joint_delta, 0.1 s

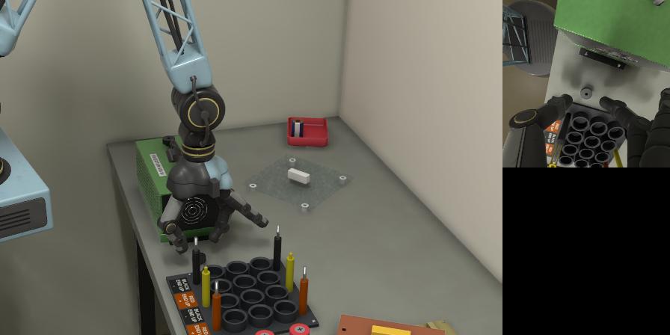R joints 26 24 5 141 -7 16 -16, 440 -143 58, 0 1 -100, 100 3 0, 48, tips 0 -37 175, 30 124 157, 0 34 178, -30 124 157. Torso joints 541. Base. Camera -180 -1329 922, 46 75 -47, 86 -52 2

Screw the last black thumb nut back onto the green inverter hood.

R490515490501495481508499t500500500i500499501m500500500r500500500 B500500500
